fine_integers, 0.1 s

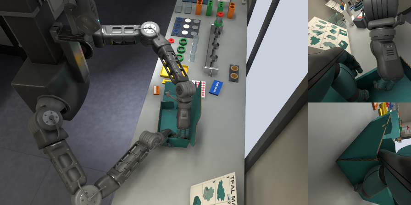R 523 -93 21, 58 -11 -80, 1 99 -13, 3, tips 14 37 123, 18 56 123, 5 56 124, -13 55 121. L 556 -62 125, 0 0 -100, -9 100 0, 43, tips 15 -18 124, 21 -75 125, 4 -76 126, -13 -76 122. Base. Camera 530 -656 1178, -10 58 -81, 99 13 -2
52314,-9277,2073,-386,25131,-1656,326,1433,3748,12348,1790,5574,12340,450,5574,12366,-1295,5478,12077,55575,-6157,12537,-1454,31381,73,4282,1499,-1797,12420,2106,-7547,12525,402,-7612,12567,-1264,-7582,12179,0,0,0

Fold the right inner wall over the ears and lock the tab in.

52268,-9601,786,-348,24985,-1786,37,1925,7113,10564,1944,4036,11690,484,4853,12046,-1174,5062,11940,55575,-6157,12037,-1180,31392,73,4314,1519,-1765,12429,2112,-7568,12507,407,-7592,12563,-1267,-7572,12179,4,3,1
